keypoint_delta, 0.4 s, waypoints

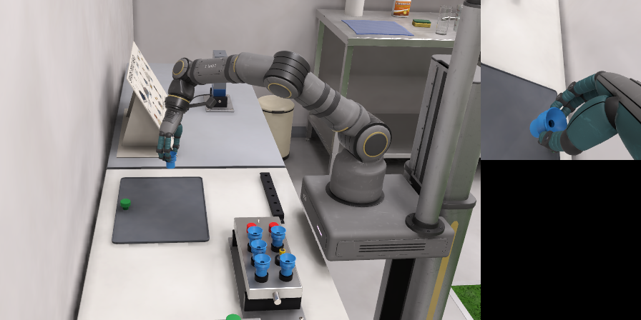R -146 644 1299, 0 100 0, -42 0 -91, 26, tips 13 20 105, 20 58 105, 5 58 105. Base. Camera 812, 2 45 89, 100 -5 0

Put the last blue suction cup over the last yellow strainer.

R599478386479499488522499509t501514497i499494499m500492498 B500500500
